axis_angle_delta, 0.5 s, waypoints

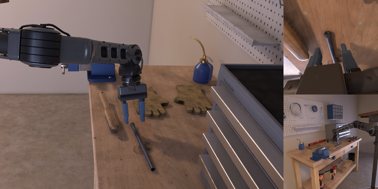R 669 -492 928, -13 -27 -95, 77 -64 8, 46. Camera -250 -1123 1571, 75 50 -44, 58 -81 8

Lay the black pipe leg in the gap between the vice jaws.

position: -0.6 -0.9 -3.4; rotation: -0.91 -0.41 -0.01 0.1; gripper: 3.4
